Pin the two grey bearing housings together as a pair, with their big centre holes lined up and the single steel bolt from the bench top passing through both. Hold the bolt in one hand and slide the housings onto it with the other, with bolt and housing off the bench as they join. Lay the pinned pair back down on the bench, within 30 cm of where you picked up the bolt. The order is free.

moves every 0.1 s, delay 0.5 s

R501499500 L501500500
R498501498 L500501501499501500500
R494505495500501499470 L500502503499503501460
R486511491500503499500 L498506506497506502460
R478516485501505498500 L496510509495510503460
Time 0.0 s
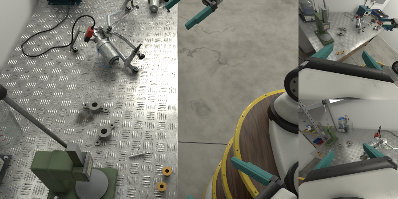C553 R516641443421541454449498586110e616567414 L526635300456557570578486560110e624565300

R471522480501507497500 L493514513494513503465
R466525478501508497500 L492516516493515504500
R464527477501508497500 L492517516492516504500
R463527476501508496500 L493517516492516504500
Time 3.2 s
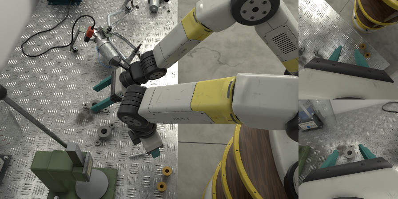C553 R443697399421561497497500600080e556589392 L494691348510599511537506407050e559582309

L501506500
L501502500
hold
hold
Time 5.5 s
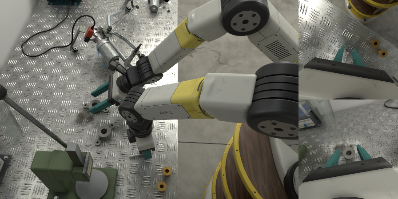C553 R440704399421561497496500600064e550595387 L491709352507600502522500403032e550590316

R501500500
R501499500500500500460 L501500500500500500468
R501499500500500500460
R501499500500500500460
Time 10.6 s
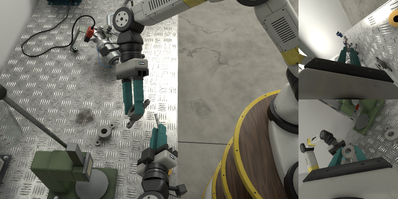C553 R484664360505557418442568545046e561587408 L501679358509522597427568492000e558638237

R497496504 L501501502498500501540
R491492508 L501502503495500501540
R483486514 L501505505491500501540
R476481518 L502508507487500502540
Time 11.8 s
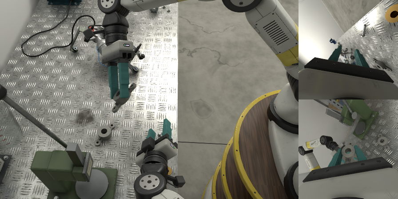C553 R470652370505558419442568545046e552596411 L501684363509548587424560475050e556615251

L500509506481499503500
L500508506481499503500
L500508506481500503500
L501509506481500503500
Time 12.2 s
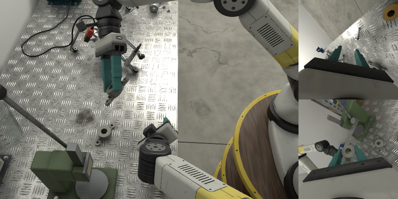C553 R467651371505557418442568545046e551598411 L501690366506571570421547459050e556599268

L501509505480500503500
L500507505481499504500
L501506505483499503500
L501505504485500502500
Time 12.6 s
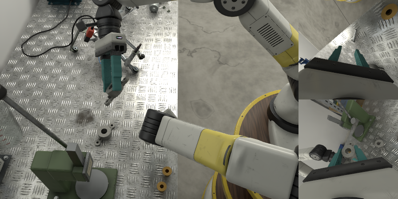C553 R467651371505557418442568545046e551598411 L501694369503588547420530448050e556588289

L501504503489500502500
L500502501493500502500
L501501500
L501500500499500500500
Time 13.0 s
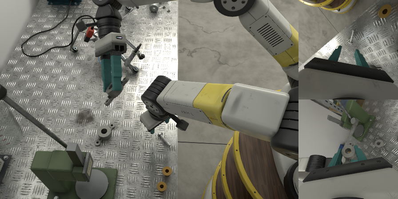C553 R467651371505557418442568545046e551598411 L501698371498598521420511441050e556585307

hold
hold
L502504498500500500490
L502511497500499500482
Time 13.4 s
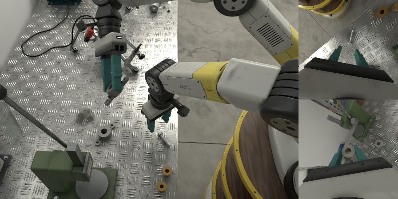C553 R467651372505557418442568545046e551598411 L500699373496600506420500441050e556585314

L502517496
L502520496500499500500
L502518497
L501514498501499501500
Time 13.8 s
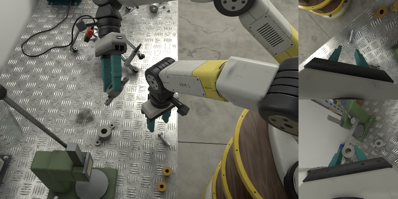C553 R467651372505557418442568545046e551598411 L500699373496600506420500441050e555585314

L501508499
L501503499500500500500
hold
hold
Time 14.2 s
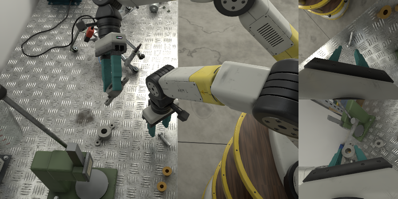C553 R467651371505557418442568545046e551598411 L501707371496600505420500439032e552588316

L501500500500500500468
hold
hold
hold
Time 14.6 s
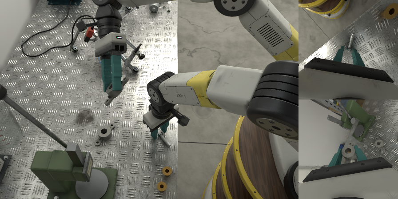C553 R467651371505557418442568545046e551598411 L501711371496600506421500439032e551588316

hold
hold
hold
hold
L501495499
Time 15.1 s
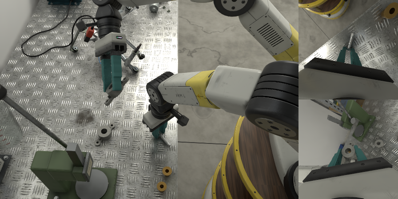C553 R467651371505557418442568545046e551598411 L501711371496600506421500439018e551589316

L501491499
L501486498499501500500
L500483496497503500500
L499484494494506500500
L499487491491508500500
L499491489489511500500
L498494488487513500500
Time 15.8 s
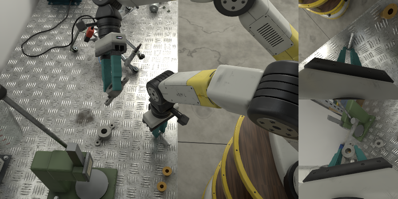C553 R467651371505557418442568545046e551598411 L501708371496600506421500439018e553587315

L497495487486513500500
L498494487487512501500
L498494487487512501500
L497494487486513500500
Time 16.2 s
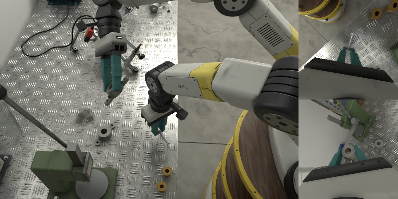C553 R467651371505557418442568545046e551598411 L500702368496600496415494448018e554586318

L497494487486513500500
L497494488487513500500e496505509
L497493488487513500500
L496493488487513500500
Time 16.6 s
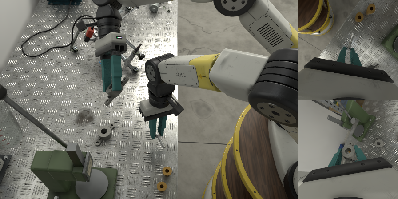C553 R467651371505557418442568545046e551598411 L499700363493597477407485468018e554587323

L497493488487513500500
L497493487487512500500
L496493488487512501500
L496494488487513501500
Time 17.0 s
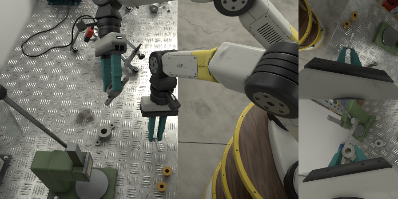C553 R467651372505557418442568545046e551598411 L497698357487591460402482491018e553588327

L496493489486513500500
L496493488486513500500
L496493489487513500500
L496492489487513500500
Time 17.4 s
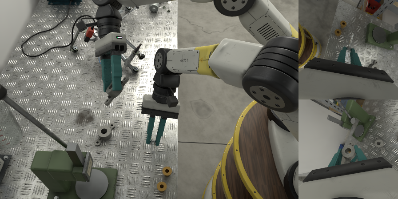C553 R467651372505557418442568545046e551598411 L495695352478581446403482513018e554589331

R502500497499499502500 L496492489487513500500
R503501495497498504500 L496493489487512501500
R504502491495496506500 L496493490487512501500
R505503487493495509500 L497493490487513500500
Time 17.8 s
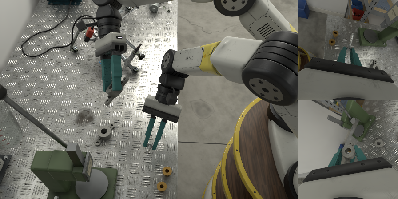C553 R467651372505557418442568545046e551598411 L493692347466569436408487536018e555589335

R506504484492493511500 L496492490487513500500
R507504483491492512500 L496492490487513500500
R507504482490492513500 L496493490487513500500
R507504482490492513500 L496493491487513500500
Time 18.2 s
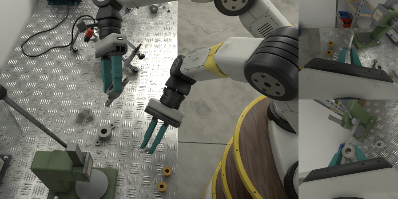C553 R468651370504555417438567541046e551597412 L490689343453556432416496555018e556589337

R507505483490492513500 L496492491487512500500
R507505482490492513500 L496492491487512501500
R508504482490492513500 L496493491487513501500
R508504481491493512500 L496493492487513500500
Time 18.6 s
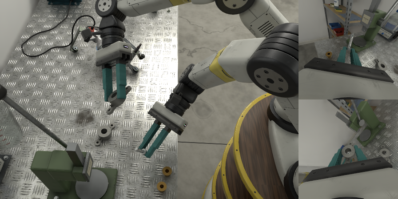C553 R470654363505545411424560525046e551598414 L488686339439542433429509570018e558588338

R507504477492494509500 L496493492487513500500e497500494
R507503474494495507500 L497493492487513500500
R507502473 L497494492489511500500
R506501474499499502500 L498495494491509500500
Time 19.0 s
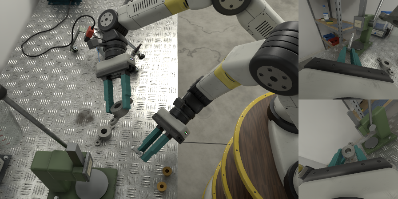C553 R473656356509532406411545507046e549602416 L486683335426529439444524579018e558587338

R504500480 L499496496493507500500
R503500487 L499497497495504501500
R501499494 L500498498498502501500
R501499498
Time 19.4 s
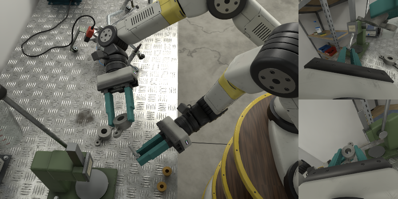C553 R475658346514523404406533495046e546604414 L484680332415518450460540582018e558587336

hold
hold
R502501499
R504503498500501500500
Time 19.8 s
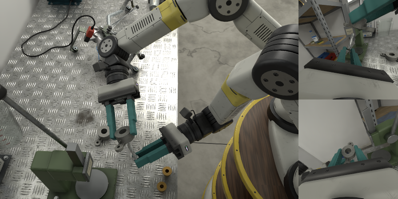C553 R477658338514523404406532494046e546603412 L483679330411513456467548581018e558587335

R505505497
R506507496
R506511494
R506513493
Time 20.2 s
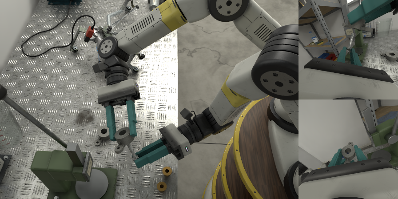C553 R477659338514523404406532494046e546603412 L483679330411513457467548582018e558587335

R506516493
R507518493
R507515493
R505512495
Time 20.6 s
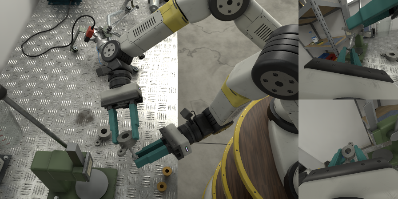C553 R479662336513523403406532495046e546603412 L483679330411513457467548582018e558587335

R503508497
R502504498500500500518
R502501499
hold
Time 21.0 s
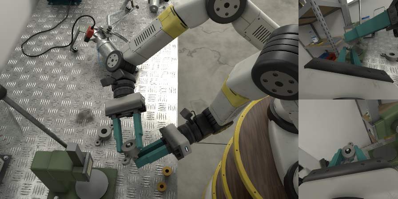C553 R481670333513523403406533495046e545605412 L483679330411513457467548582018e558587335

L501499500
L501499500500500500500
hold
hold
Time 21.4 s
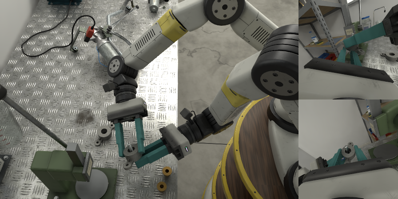C553 R481672332513523403406532495050e544606411 L483679330411513457467548582018e558587335

R500498504
R499496510
R498493519
R496491526501501500516
R492494530503504501500
R490500530505506502500
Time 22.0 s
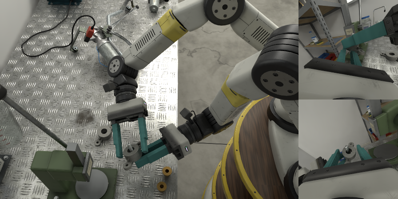C553 R481672333513523403406533495064e544606412 L483679330411514457468548582018e558587335

R487508526507509503500
R485515521509512503500
R484519520511514504500
R483519520512514505500
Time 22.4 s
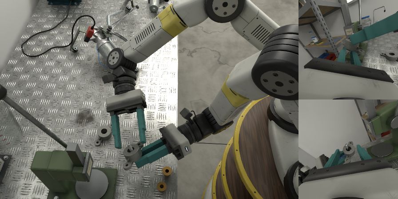C553 R479670342511524404405533497064e546604416 L483679330411514457468548582018e558587335

R483519520512514504500
R483520519512514504500
R483520520512514504500
R484519521512514504500
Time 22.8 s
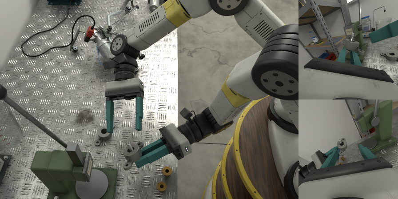C553 R473674353495535406405528515080e550600417 L483679330411514457468548582018e558587335

R484518519512514504500
R484518516511513504500
R487518511509510503500
R490516506506507502500
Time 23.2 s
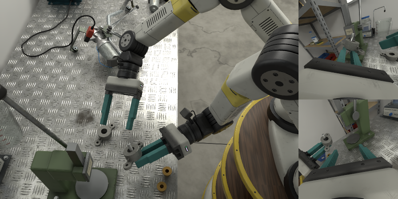C553 R465684362474550417410517539080e554596416 L483679330411514457468548582018e558587335

R493512501503504501500
R496507498
R499503498501501501500
hold
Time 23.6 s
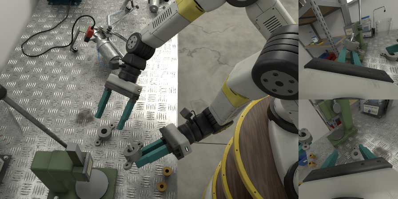C553 R457692371456560434419504558080e555594415 L483679330411514457468548582018e558587335

R501498499500500500500
R501499499
hold
hold
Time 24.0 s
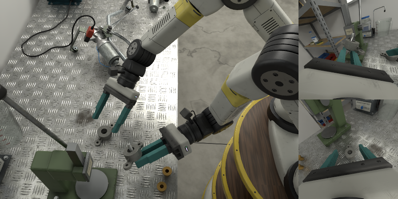C553 R454697371452562438422501562080e554596414 L483679330411514457468548582018e558587335

hold
R500501498500500500492
R498505496500500500484
R496510494
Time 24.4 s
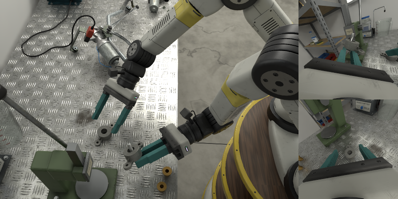C553 R454697371452562439422500562080e554596414 L483679330411514457468548582018e558587335

R496514494
R497516495
R499515497
R500511499
R501508500
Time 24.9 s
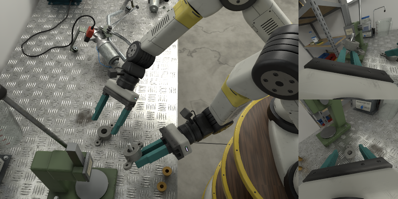C553 R453699370452562439422500562080e552598414 L483679330411514457468548582018e558587335

R501505500
R501502500
hold
hold
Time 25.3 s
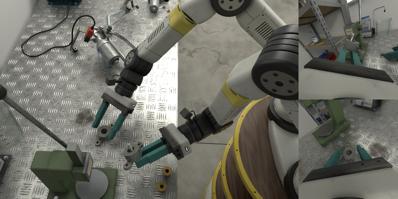C553 R452706368452562439422500562064e548602415 L483679330411514457468548582018e558587335

R501499499500500500460
R501499499500500500460
R501499499500500500460
R501499500500500500460
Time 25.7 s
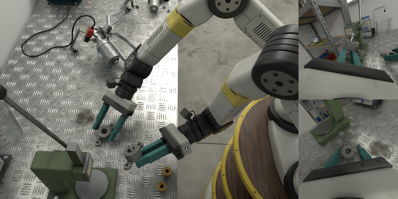C553 R452708369452562439422500562064e547603415 L483679330411514457468548582018e558587335

R501499500500500500490
R501499500500500501490
R501499499500500501490
hold
hold
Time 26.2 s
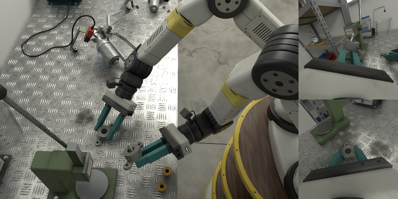C553 R452708369452562439422501562047e547603415 L483679330411514457468548582018e558587335

R502499499500500500500
hold
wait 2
R501496500
R502490501
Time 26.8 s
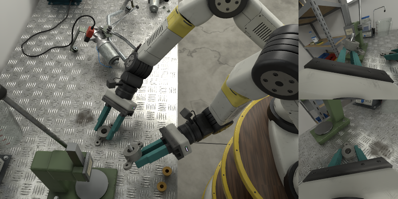C553 R452708369451562439422500562047e548603416 L483679330411514457468548582018e558587335

R505482501499500499500
R508475499498499498500
R510468493495497497500
R512463487492495495500
R514460481489494493500
R516460476487493492500
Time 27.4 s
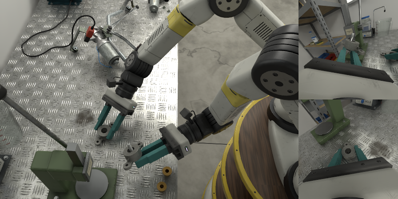C553 R452705369452562438422501562047e550600415 L483679330411514457468548582018e558587335

R517459475486492492500
R517459475486492492500
R517459475486492492500
R517461474487493493500
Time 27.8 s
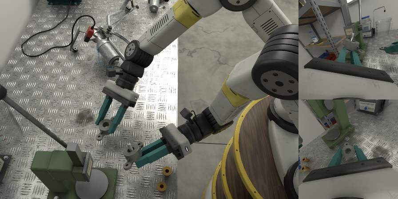C553 R457691365459559431419511558047e554594413 L483679330411514457468548582018e558587335

R518468475490495494500
R519475475493496496500
R518484476496497498500
R516491480498499499500
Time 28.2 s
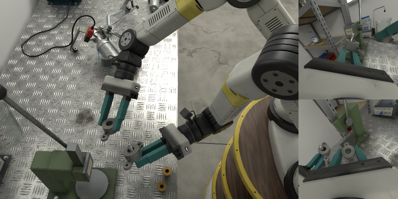C553 R464673354474547416416532544047e556593413 L483679330411514457468548582018e558587335

R512495485
R508497491
R504498496
hold
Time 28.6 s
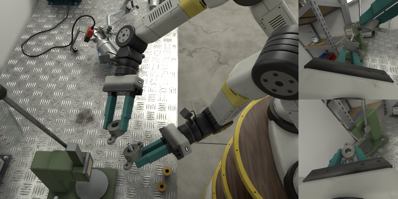C553 R471660343484537409416544532047e559590411 L483679330411514457468548582018e558587335

hold
R502501499
R503503498e496502496
R504505496
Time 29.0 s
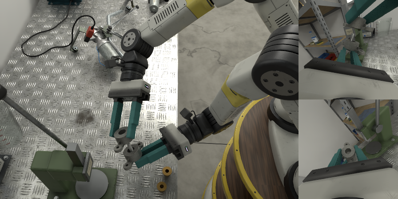C553 R476659338485536408417545532047e561588410 L483679330411514457468548582018e558587335

R505508495499499500500
R505510495
R504511495
R504511496
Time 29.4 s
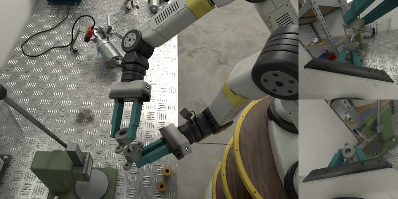C553 R476660338485536408416545532047e561588409 L483679330411514457468548582018e558587335

R504510497
R503507498
R502503498500500500517
hold
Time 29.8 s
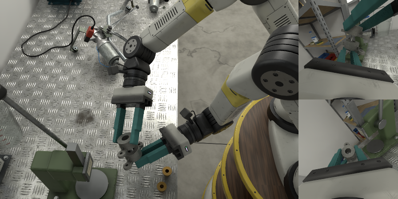C553 R477664336486536408416545530047e559589409 L483679330411514457468548582018e558587335

R502500499
hold
hold
hold
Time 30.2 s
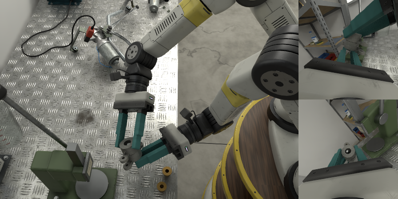C553 R478667335486536408416545530047e558590409 L483679330411514457468548582018e558587335

hold
hold
R501497503
R502495508
